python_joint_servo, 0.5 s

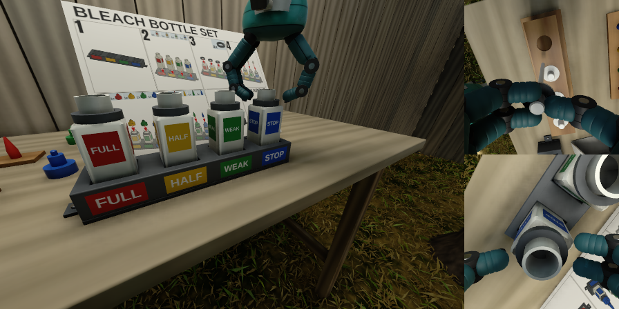R joints 132 52 -96 101 110 -76 4, 485 -58 115, -1 1 -100, 38 93 1, 52, tips 0 -35 132, 12 34 133, -12 33 133. L joints 109 140 -65 125 -59 102 28, 256 464 235, -2 -2 -100, 98 22 -2, 0, tips 0 10 128, 12 -8 130, -12 -7 130. Torso joints 389. Base. Head 0 25. Camera 188 0 147, 91 0 -42, 0 -100 0
right.servo_j([2.304, 0.906, -1.673, 1.759, 1.921, -1.327, 0.078])
right.gripper.move(0.052)
right.move_thumb(0.000, -0.035, 0.132)
right.move_index(0.012, 0.034, 0.133)
right.move_middle(-0.012, 0.033, 0.133)
left.servo_j([1.898, 2.439, -1.130, 2.174, -1.028, 1.774, 0.491])
left.gripper.move(0.000)
left.move_thumb(0.000, 0.010, 0.128)
left.move_index(0.012, -0.008, 0.130)
left.move_middle(-0.012, -0.007, 0.130)
torso.move(0.389)
base.move(0.000, 0.000, 0.000)
head.move(-0.001, 0.428)

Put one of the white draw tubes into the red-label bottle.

right.servo_j([2.389, 1.123, -1.653, 1.986, 1.980, -1.380, 0.106])
right.gripper.move(0.053)
right.move_thumb(0.000, -0.036, 0.133)
right.move_index(0.012, 0.034, 0.134)
right.move_middle(-0.012, 0.034, 0.134)
left.servo_j([1.861, 2.103, -0.838, 2.283, -0.884, 1.804, 0.981])
left.move_thumb(0.000, 0.011, 0.128)
left.move_index(0.012, -0.007, 0.129)
left.move_middle(-0.012, -0.007, 0.131)
